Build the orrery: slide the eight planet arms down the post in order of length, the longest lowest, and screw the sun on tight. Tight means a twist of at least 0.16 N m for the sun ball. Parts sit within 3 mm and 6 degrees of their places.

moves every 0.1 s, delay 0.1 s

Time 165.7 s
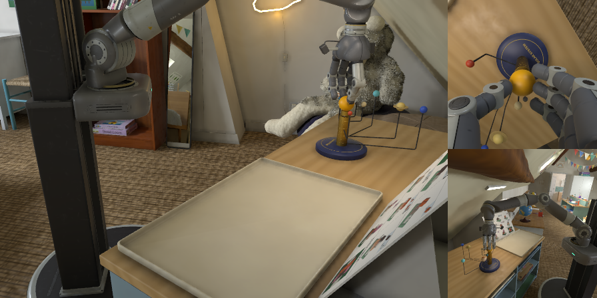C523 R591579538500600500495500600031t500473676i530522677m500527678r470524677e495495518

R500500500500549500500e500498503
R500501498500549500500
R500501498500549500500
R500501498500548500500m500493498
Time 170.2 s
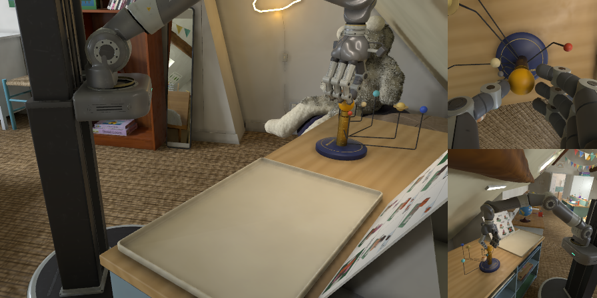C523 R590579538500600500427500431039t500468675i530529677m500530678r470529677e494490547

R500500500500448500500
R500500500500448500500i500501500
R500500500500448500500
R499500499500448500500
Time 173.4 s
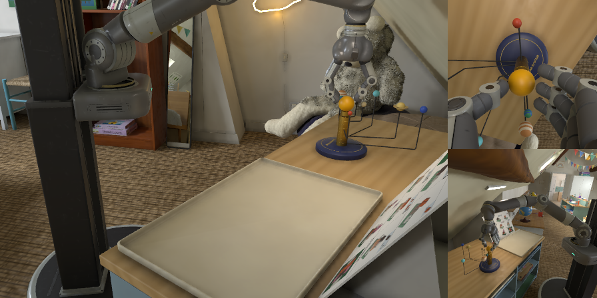C523 R591579538500600500404500529041t500467676i530531678m500531678r470531678e496499513

hold
Rt500504500i500495500m500495500r500495500
Rt500504500i500495500m500495500r500495500
Rt500501500i500499500m500499500r500499500
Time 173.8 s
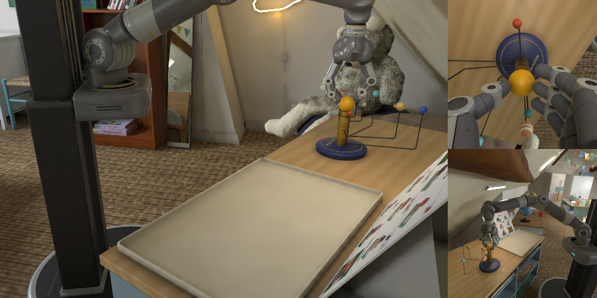C523 R591579538500600500404500529034t500470676i530526678m500527678r470526678e496499513

Rt500504499i500499499m500498499r500499499
R500500500500506500500
R500500500500520500500t500505499i500498500m500496499r500498500
R500500500500533500500r500498500e500500500
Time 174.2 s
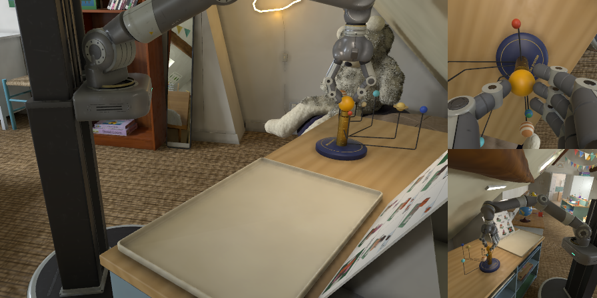C523 R591579538500600500406500533033t500471676i530524677m500527678r470524677e496499513

R500500500500542500500e499496505
R499501500500547500500t500504499m500496499e498489515
R499500500500549500500m500495499
R500500500500549500500r500499500
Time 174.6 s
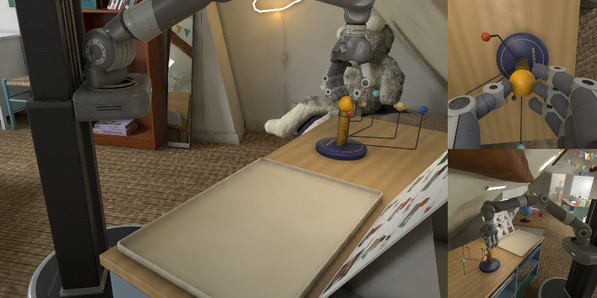C523 R591579538500600500441500581031t500473675i530523678m500526678r470522678e495496516

R500501499500549500500i500499500
R500501500500549500500
R500501499500549500500
R500501498500549500500m500495499
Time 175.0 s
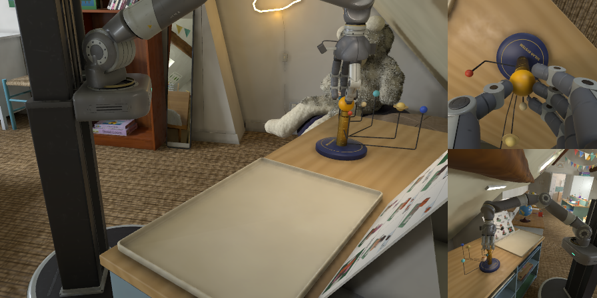C523 R590579538500600500513500599030t500473675i530522678m500526678r470522678e495494520

R500501499500548500500m500494499
R500501499500548500500
R500501498500549500500
R500501498500549500500
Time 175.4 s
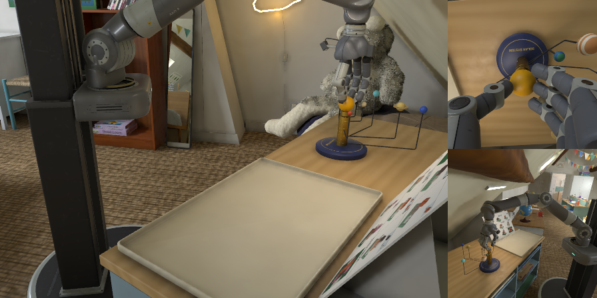C523 R591579538500600500583500556030t500474675i530522678m500527678r470521678e494492524

R500501498500549500500e500498504
R500501498500549500500
R500501498500548501500
R499501498500548501500
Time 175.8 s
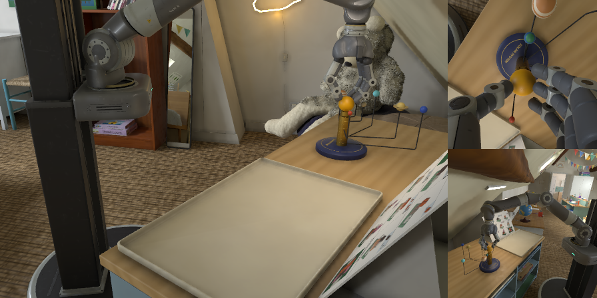C523 R591579538501600500600499493030t500474675i530522678m500527678r470521678e494491526

R499502499500549500500r500499500
R499502499500550500500
R500501501500551500500e500499507
R500501500500551500500
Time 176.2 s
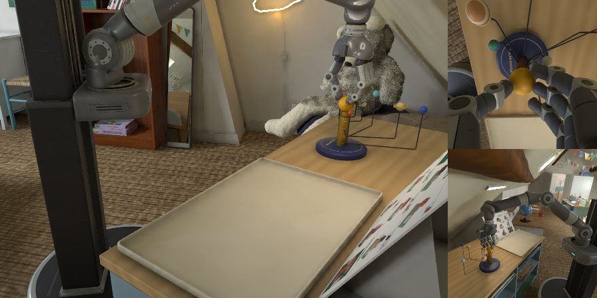C523 R591579538500600500567500426029t500474675i530522678m500526678r470521677e494490530

R499501500500551500500
R500502500500551501500
R500502500500551501500
R500502500500551500500
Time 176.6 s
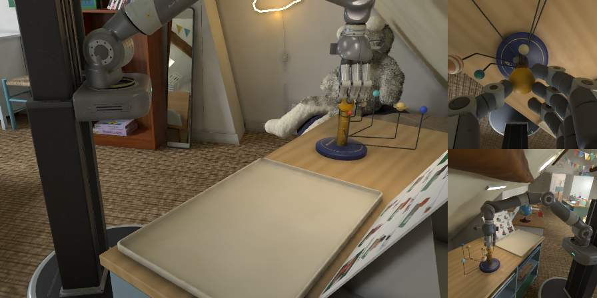C523 R591579538500600500494500400029t500473675i530522678m500525678r470521677e494490534

R500501500500551500500e500498507
R500501500500551500500
R500502499500552500500
R500502499499551500500
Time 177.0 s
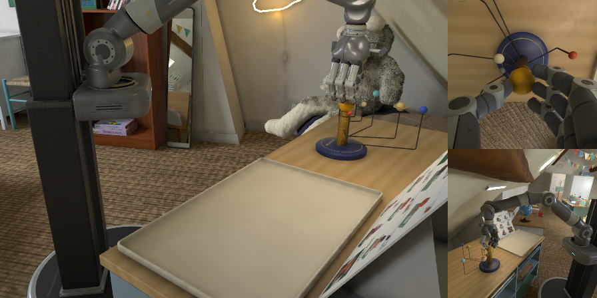C523 R591579538500600501425501434029t500473675i530522678m500525678r470521677e494489538

R500502499499551501500
R500501499500551501500
R500502498500543500500
R499502498500528500500
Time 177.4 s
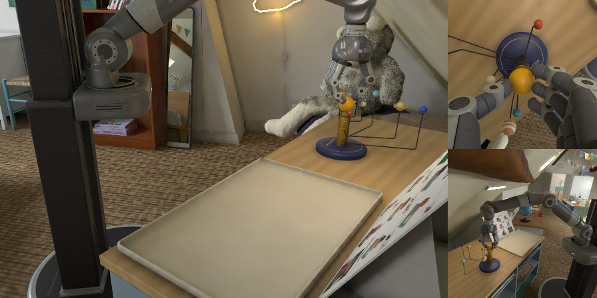C523 R591579539500600500400500507028t500473675i530522678m500525678r470521677e494490543

R499502499500518500500
R500502498500514500500e501504512
R499502498500514501500e502508523
R500502499499510501500e502508522
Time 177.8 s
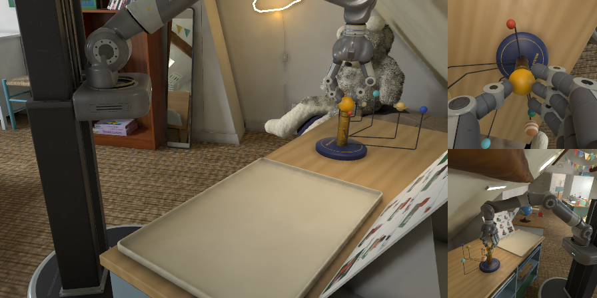C523 R591579538501600501409500541028t500473675i530522678m500525678r470521677e494490547

R500502500499504500500
hold
hold
R500501500t500502500m500497499
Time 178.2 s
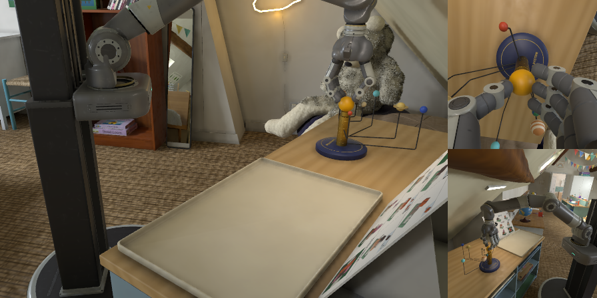C523 R591579538500600500413500549028t500473675i530522678m500525678r470521677e494492553

R500500500500498500500t500501500m500499500e501503504
R500500500500493500500t500499500i500501500m500501500r500501500e501504506
R500500500500485500500t500497500i500503500m500502500r500503500
R500501500500471500500t500496500i500504500m500504500r500504500
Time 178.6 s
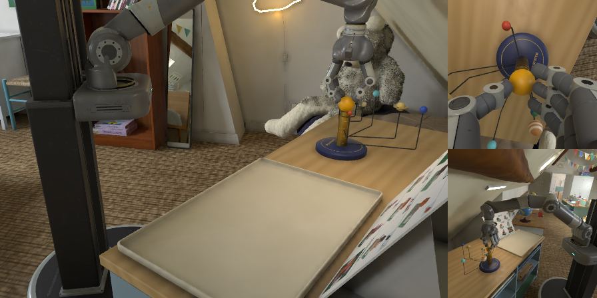C523 R591579538500600500410500543030t500473675i530522678m500526678r470521677e494493554

R500501500500458500500t500495500i500506500m500505500r500506500
R500500500500452500500t500488500i500514500m500511500r500515500
R500500500500451500500
R499500500500451500500t500493500i500509500
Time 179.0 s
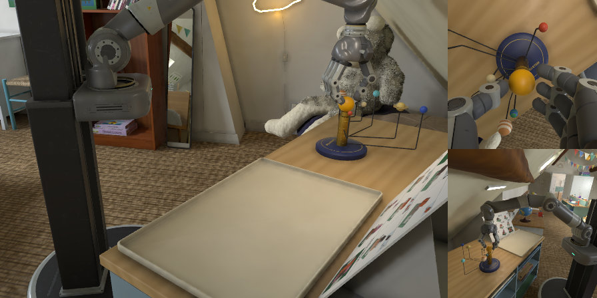C523 R591579538500600500402500480047t500464675i530532678m500534678r470532678e494491551

R500500500500451500500
R500500500500452500500
R500500500500452500500
R500500500500452500500
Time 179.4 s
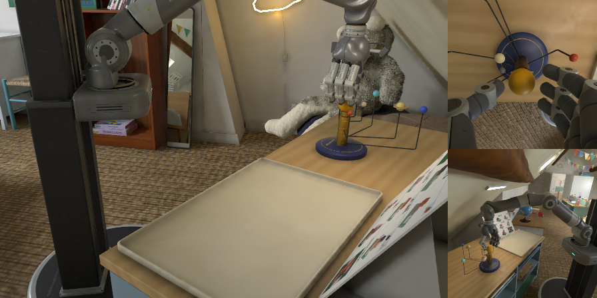C523 R591579538500600500442500418055t500460675i530538678m500538678r470538678e494490546

R500500500500452500500
R500500499500458500500
R499502500500466500500
R499509500500480500500r500501500
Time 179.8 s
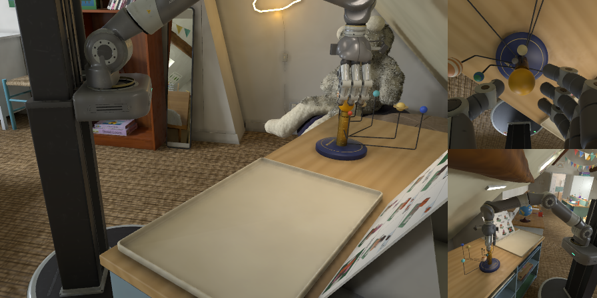C523 R591579538500600500507500400055t500460675i530538678m500538678r470538678e494490542

R500514500
R501510500
R500503500
hold
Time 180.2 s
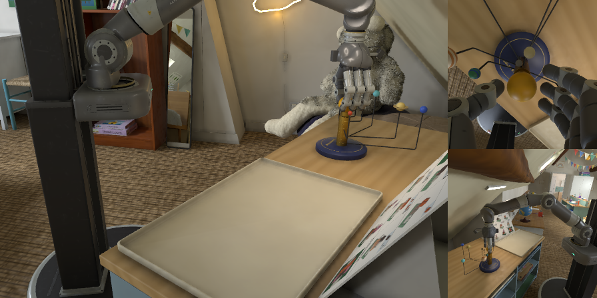C523 R591584538500600500518500402055t500460675i530538678m500538678r470538678e495491541

hold
Rt500503500i500496500m500495499r500497500
Rt500511500i500488500m500488499r500489500
Rt500511500m500488500
Rt500501500i500501500m500500501r500501500
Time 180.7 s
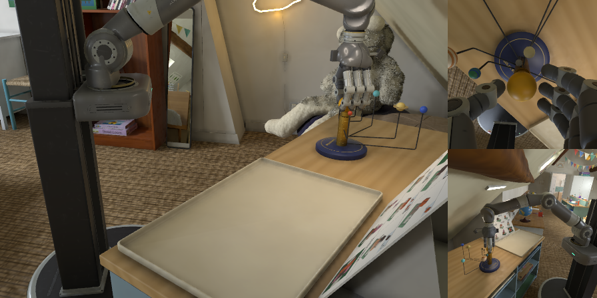C523 R591583538500600500518500402047t500463675i530534678m500534678r470535678e495491541

Rt500505498i500501499m500498499r500501500
Rt500512496i500498499m500494498r500498499
R500501500500501500500t500518494i500493498m500491497r500493498
R500500499500506500500t500516495
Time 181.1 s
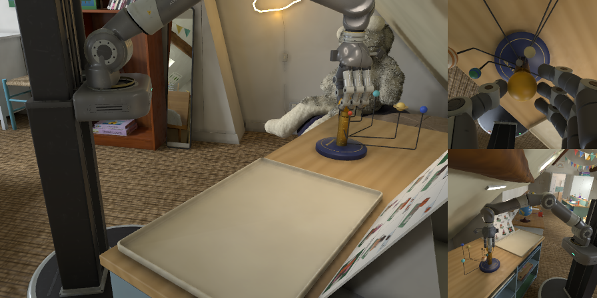C523 R590583538500600500518500402043t500466675i530530677m500532678r470531677e495490541

R500500498500511500500t500517495i500493499m500487497r500493499
R500499497500516500500m500486497
R500499497500519500500m500485497
R500500497500519500500t500517496i500498500m500484497r500498500
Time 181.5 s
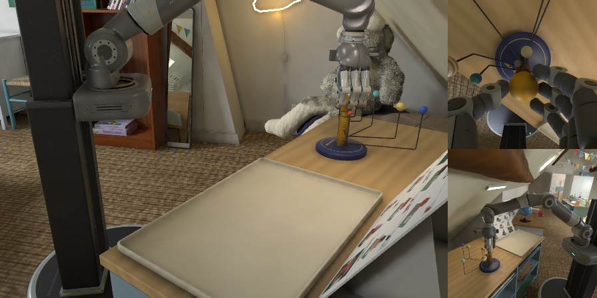C523 R590584539500600500503500400041t500469675i530522676m500533678r470523676e495491542

R500499496500519500500i500498500
R500499496500520500500t500517495r500499500
R500500497500520500500t500518495
R500500497500519500500
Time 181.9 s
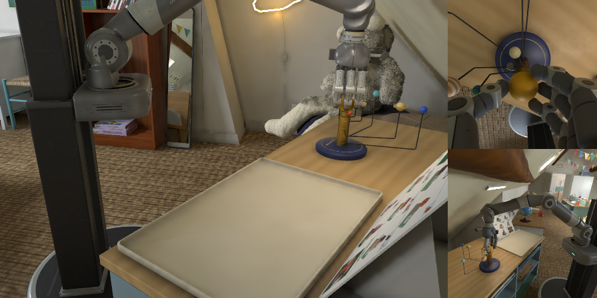C523 R591583539500600500474500404041t500469675i530520676m500533678r470521676e495491544

R500500496500519500500
R499500496500518500500
R499500496500515500500e500499499
R499500496500509500500e500499497
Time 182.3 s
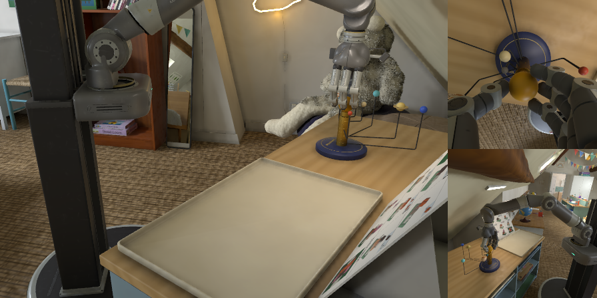C523 R591583539500600500448500414041t500469676i530519676m500533678r470521676e495491546

hold
hold
Rt500513496m500488497
R499500496t500505499m500496499
Rt500499500i500501500m500501500r500501500
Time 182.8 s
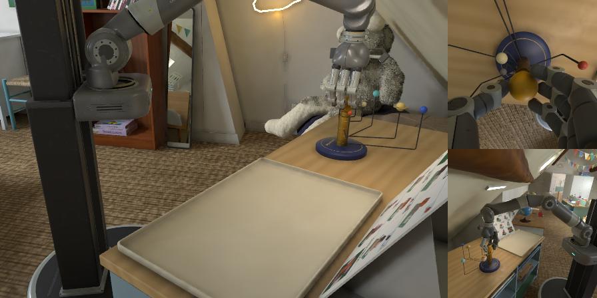C523 R591583539500600500443500418041t500468676i530519676m500533678r470521676e495491545

R499500497t500498500i500502500m500502500r500502500
Rt500498500i500504500m500504500r500504500
Rt500497500i500505500m500505500r500505500
Rt500493500i500514502m500506500r500512502
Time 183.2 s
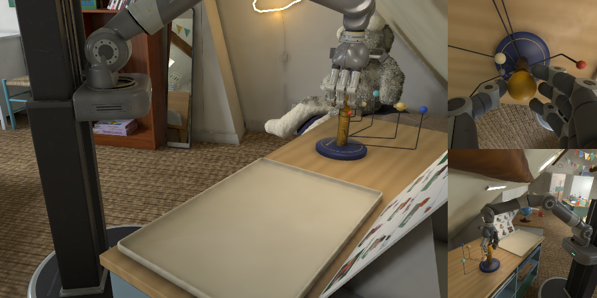C523 R590583538500600500442500419048t500464676i530522676m500536678r470524676e495491545

Rt500492500i500514502m500502500r500512502
Ri500511502r500510502
Rt500499500i500506501
hold
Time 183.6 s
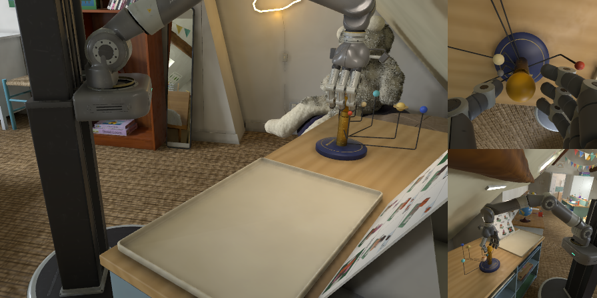C523 R590583538500600500442500419059t500457676i530536678m500539678r470536678e495491545

Rt500502500r500502500
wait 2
R500488500t500499500i500503500m500502500r500502500
R498475500500499499500r500502500
R491470500500496496500
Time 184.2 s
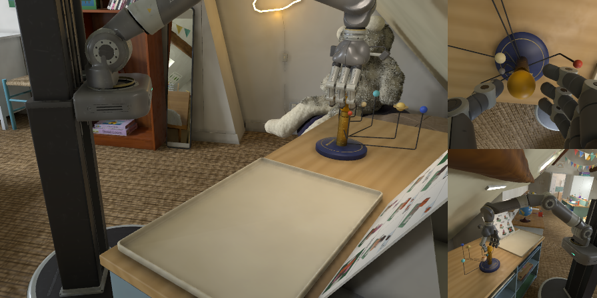C523 R590580538500600500442500419058t500459676i530539678m500540678r470539678e494491545

R483474500499492493500t500499500
R477480501499490491500
R473486501499489489500
R472490498498488489500
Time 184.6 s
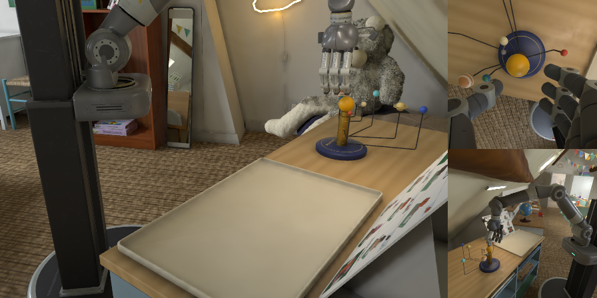C523 R583570538512599500453506412060t500458676i530540678m500541678r470540678e482476545

R472491499497488489500
R472492501497489489500
R472492501497489489500
R472491500496489489500
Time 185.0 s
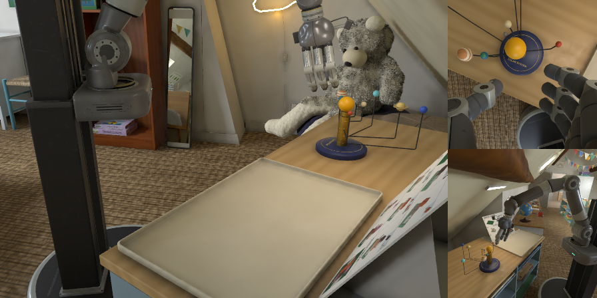C523 R569565538532595500474509404060t500458676i530540678m500541678r470540678e458458543

R472491500495489489500
R472492501495489489500
R473493500495489489500
R478494500495491491500
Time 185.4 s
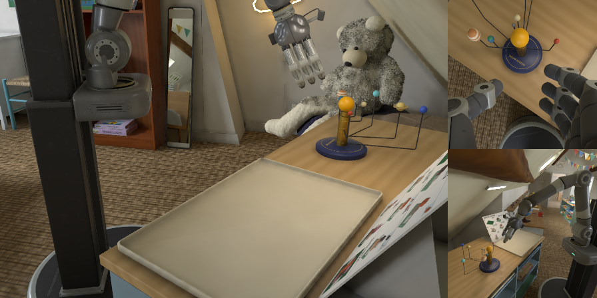C523 R559562538547588500490505401060t500458676i530540678m500541678r470540678e443452541

R483495500496494493500
R491497500498497496500
R497499500
hold
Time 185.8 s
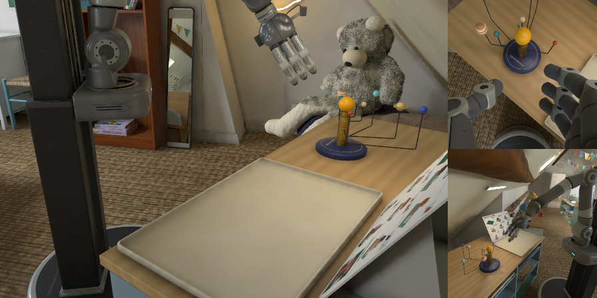C523 R552560538555583500498501400060t500458676i530540678m500541678r470540678e431449539

hold
hold
hold
hold
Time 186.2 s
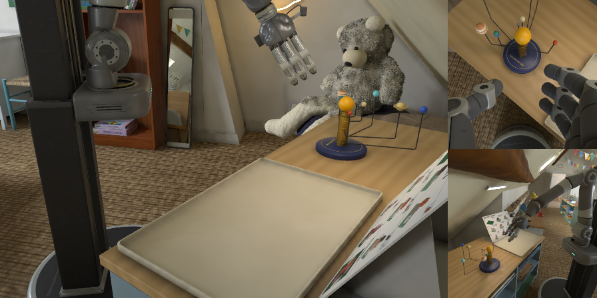C523 R553560538555584500498501400060t500458676i530540678m500541678r470540678e431449539

hold
hold
hold
hold
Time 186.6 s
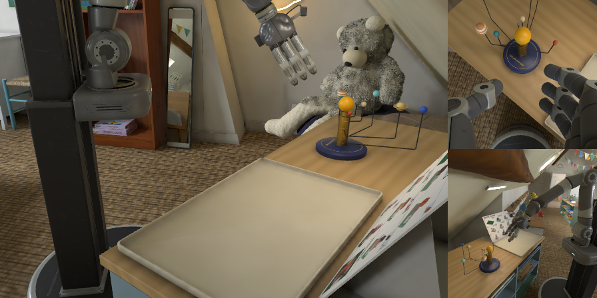C523 R553560538555584500498501400060t500458676i530540678m500541678r470540678e431449539

done
